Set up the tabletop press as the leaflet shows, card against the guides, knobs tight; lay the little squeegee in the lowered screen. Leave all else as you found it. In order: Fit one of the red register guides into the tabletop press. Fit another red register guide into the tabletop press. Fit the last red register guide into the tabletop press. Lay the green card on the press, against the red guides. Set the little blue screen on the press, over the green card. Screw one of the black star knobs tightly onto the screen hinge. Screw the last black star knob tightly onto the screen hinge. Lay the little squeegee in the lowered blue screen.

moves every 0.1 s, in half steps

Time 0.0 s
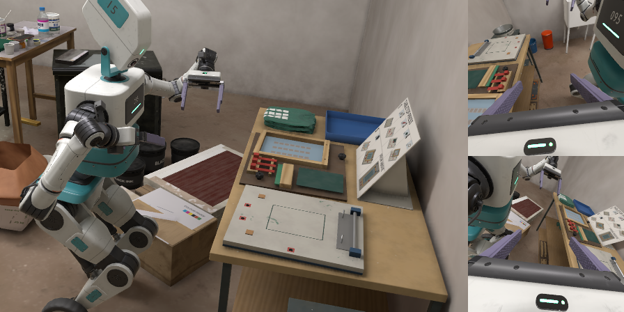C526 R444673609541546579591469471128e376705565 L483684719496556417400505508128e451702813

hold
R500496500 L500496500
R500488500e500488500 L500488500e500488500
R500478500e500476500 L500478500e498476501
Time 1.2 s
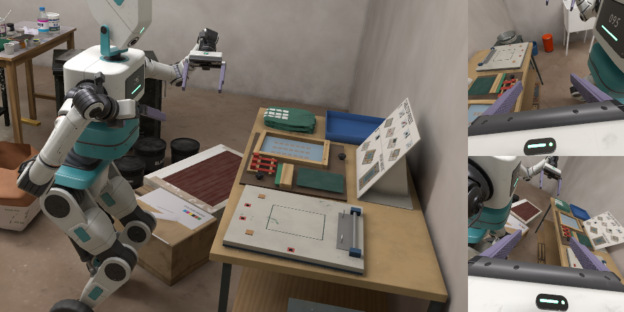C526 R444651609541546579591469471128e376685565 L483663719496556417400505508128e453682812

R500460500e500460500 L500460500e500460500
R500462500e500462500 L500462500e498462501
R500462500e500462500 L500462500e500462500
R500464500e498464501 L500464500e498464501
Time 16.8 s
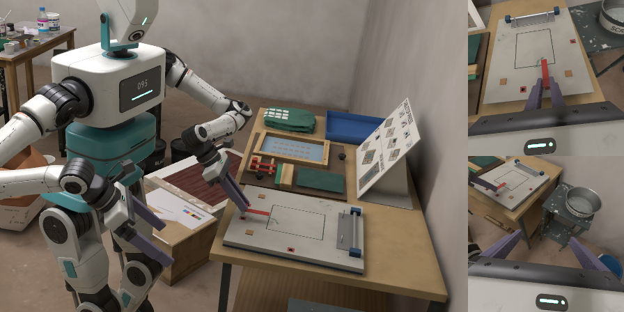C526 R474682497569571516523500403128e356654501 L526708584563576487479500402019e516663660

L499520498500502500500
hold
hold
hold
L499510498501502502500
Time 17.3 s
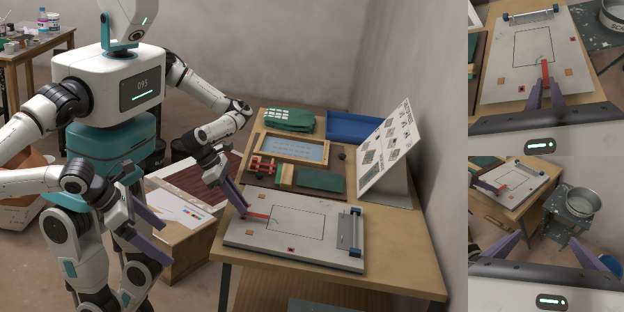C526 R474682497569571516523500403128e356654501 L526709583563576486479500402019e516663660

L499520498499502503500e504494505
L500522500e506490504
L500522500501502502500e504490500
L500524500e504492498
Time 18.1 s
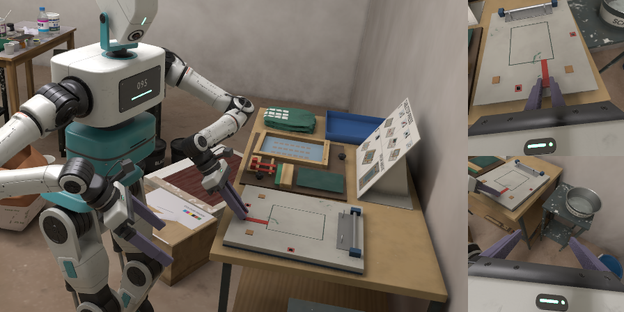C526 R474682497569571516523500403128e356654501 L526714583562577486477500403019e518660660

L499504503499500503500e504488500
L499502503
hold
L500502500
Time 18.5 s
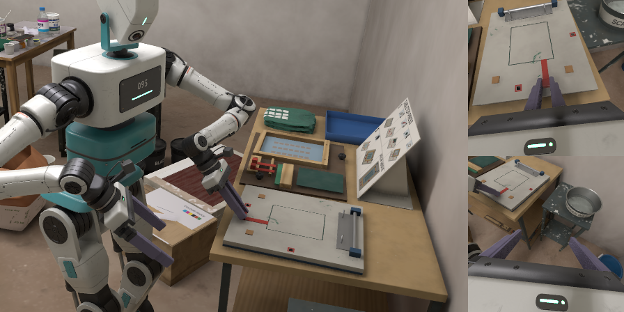C526 R474682497569571516523500403128e356654501 L526714583562577485477499403019e519658660

hold
L500502500501500502512
hold
hold
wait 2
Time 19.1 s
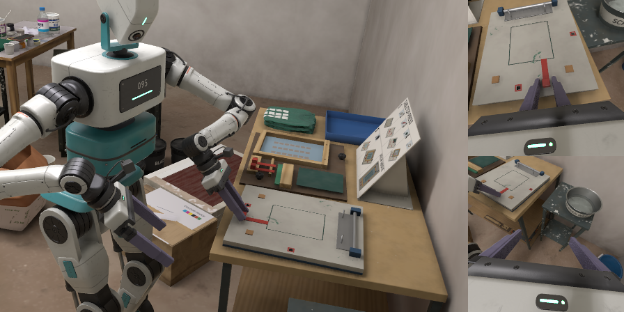C526 R474682497569571516523500403128e356654501 L526715583562577485477500403031e518658660

L500498500500500500500
L500496500
L500480500e508476492
L502460504e517454493
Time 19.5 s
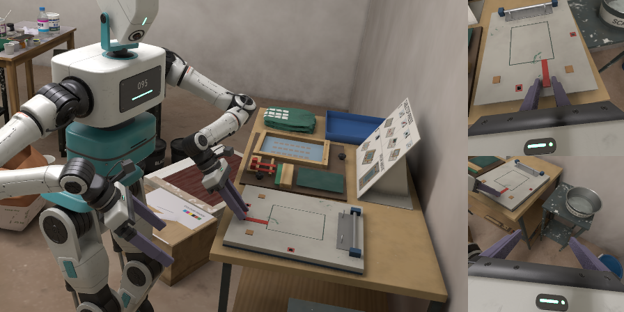C526 R474682497569571516523500403128e356654501 L526713583562577485477500403031e519656659

L503452523e522440510
L507454549e525426533
L512472575500498500500e520436559
L515492593
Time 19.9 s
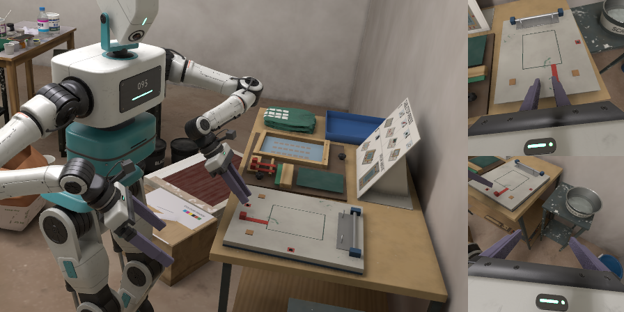C526 R474682497569571516523500403128e356654501 L527704593562577485477499403031e524642667

L516500600
L518502599502498499500
L526502598502496499500
L535502594e473476611
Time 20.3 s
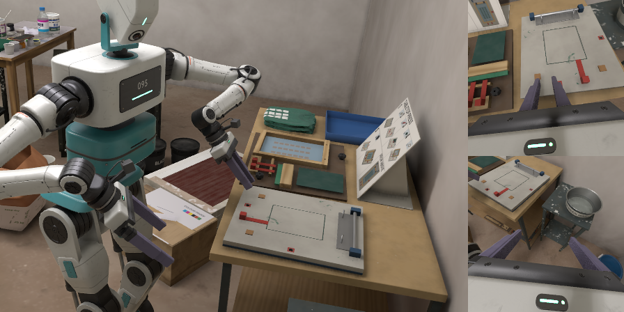C526 R474682497569571516523500403128e356654501 L531704615563577486479500402031e522639691

L545502587
L555500581500498500500
L556502583
L551500587500498500500
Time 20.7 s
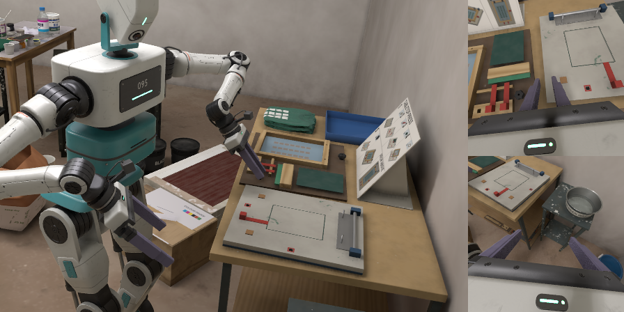C526 R474682497569571516523500403128e356654501 L542704634562577487480500402031e512634715

L540500591
L533500595502498499500
L522500599
L511500599500498500500
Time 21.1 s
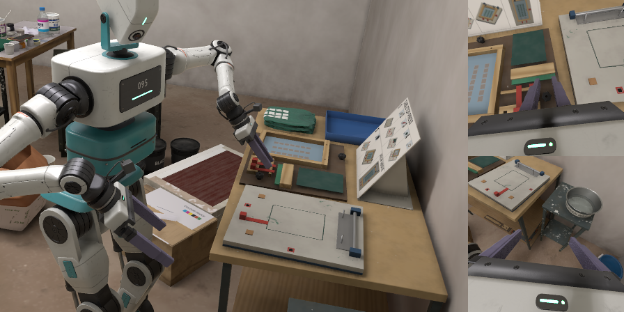C526 R474682497569571516523500403128e356654501 L550704655563577488481500402031e493631734

L496500599
L483502594499498498500
L465508577e403488538
L456514555500498500500e421494524
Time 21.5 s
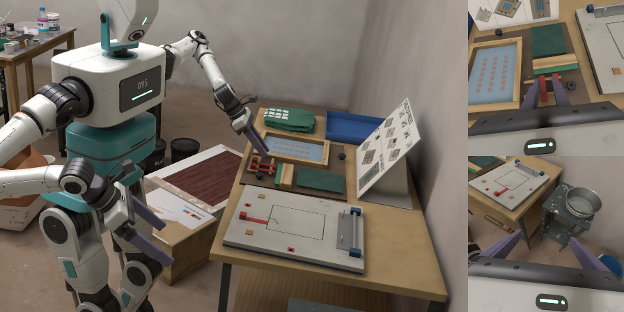C526 R474682497569571516523500403128e356654501 L546705675563576488482500402031e470627746

L461522527e457498511
L473528509
L487520501
L496508500
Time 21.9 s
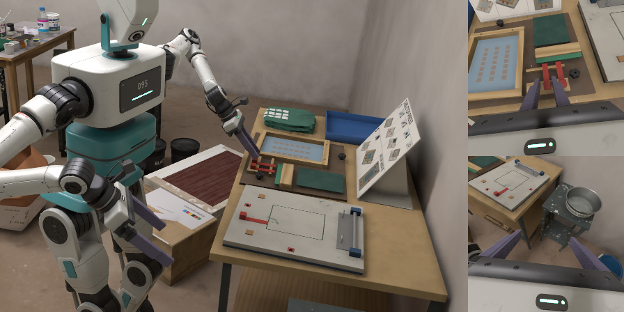C526 R474682497569571516523500403128e356654500 L540709679563576488482500402031e465627747

hold
hold
L501510502
L501520502
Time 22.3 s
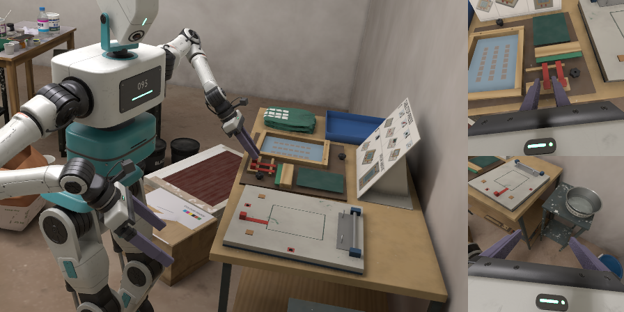C526 R474682497569571516523500403128e356654500 L540710679563577488482500402031e465627747

Re500498500 L501522502502498499500e508520499
L499520498e496534500
L501512497500500500500
hold
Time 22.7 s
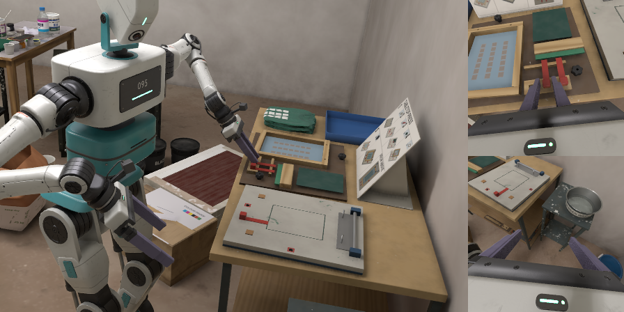C526 R474682497569571516523500403128e356653501 L540715679564576489483500401031e466631747

hold
L500500500500500500469
hold
hold
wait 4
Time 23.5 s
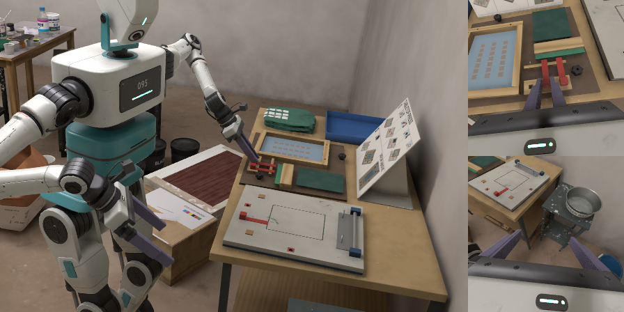C526 R474682497569571516523500403128e356653501 L540715679563577490483500401019e466631747

hold
L500498500
L500488500
L502476499
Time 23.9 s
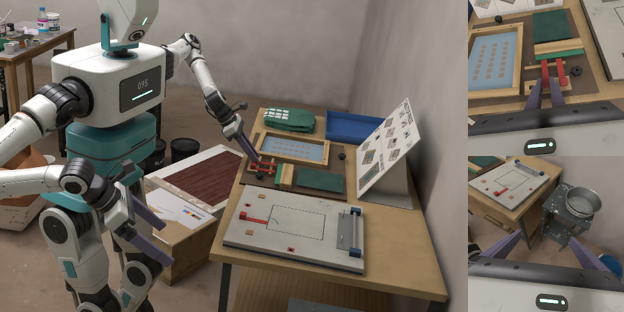C526 R474682497569571516523500403128e356653501 L540713679563577489483500401019e465631747

L512468504
L528464506
L544462497
L551460477500502500500
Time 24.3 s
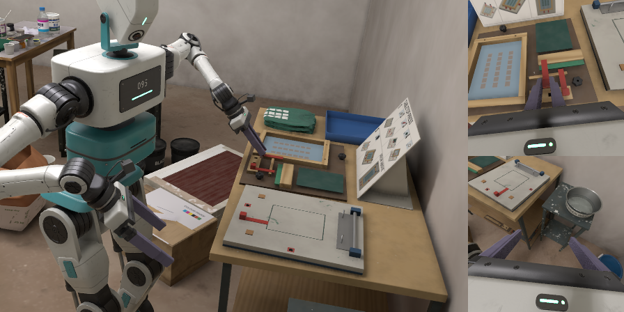C526 R474682497569571516523500403128e356653501 L547705678563577489483500401019e465631747

L539474443
L522490413
L507498397
L496500393500502500500
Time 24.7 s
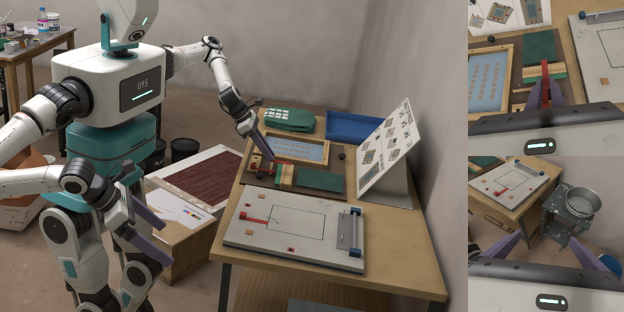C526 R474682497569571516523500403128e356653501 L551702659563577489482500402019e487630738

L485500396500504500500
Re500500500 L475498398e596490414
L465498400e588492405
L456498406500502500500e578496400
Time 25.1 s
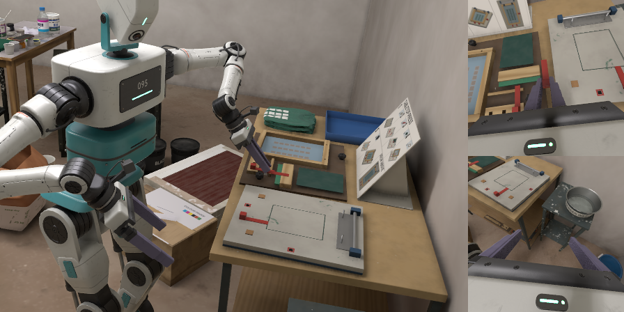C526 R474682497569571516523500403128e356653501 L545702637563577488481501402019e509628719

L447500409498504501500e564502393
L442500414
L448498411500504500500
L457500407
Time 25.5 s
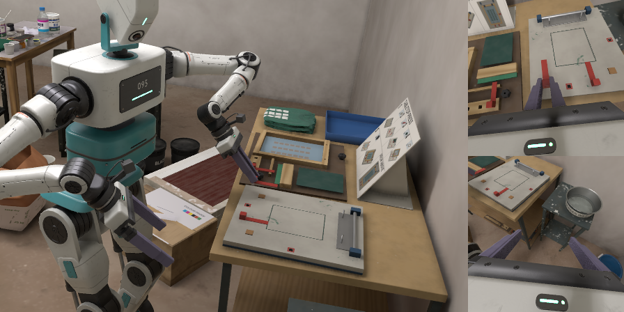C526 R474682497569571516523500403128e356653500 L533702617563577486478500402019e522630695

L471508410500502500500e524512392
L483518423498504501500e509516412
L493532451e502520447
L498540479
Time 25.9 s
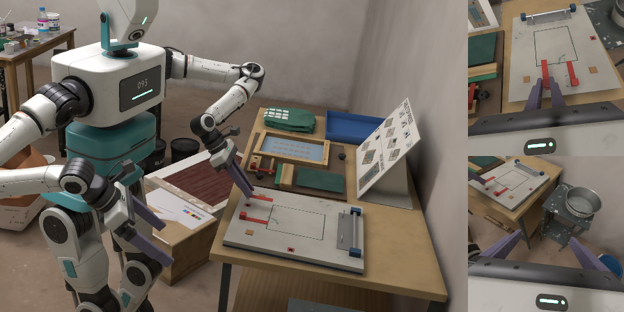C526 R474682497569571516523500403128e356653501 L530707603562577486477500403019e525634675

L500526496
L500508500
hold
hold
L500508500502498499500
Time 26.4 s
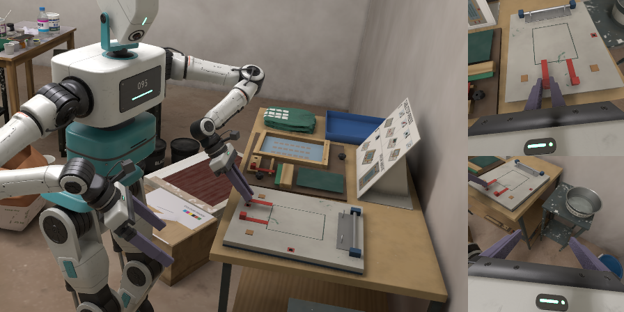C526 R474682497569571516523500403128e356653501 L530710603562577485477500403019e525636675

L500518500
L499522498
L500522500
L498524501501500502500
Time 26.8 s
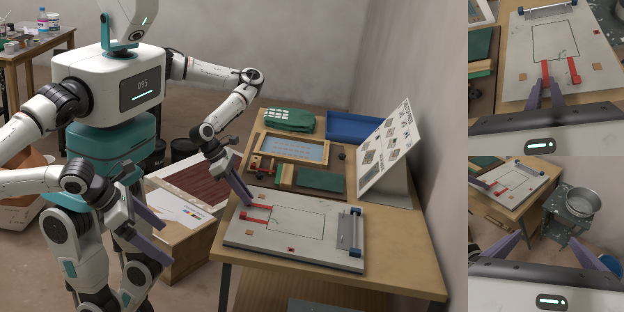C526 R474682497569571516523500403128e356653501 L530714602563576486478500402019e525638673

L498524501500500504500
L498520501
hold
L498510501
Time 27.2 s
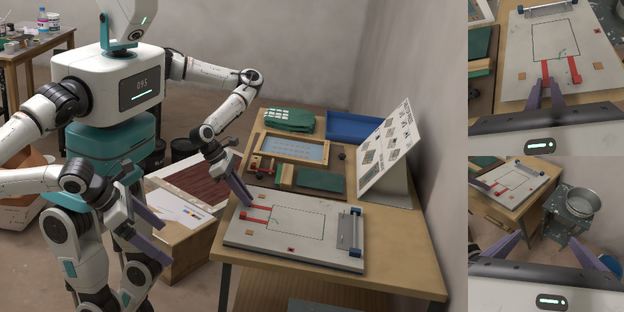C526 R474682497569571516523500403128e356653501 L530714602563576486478500402019e525639673

L498502501501500502500
L498500501
hold
hold
hold
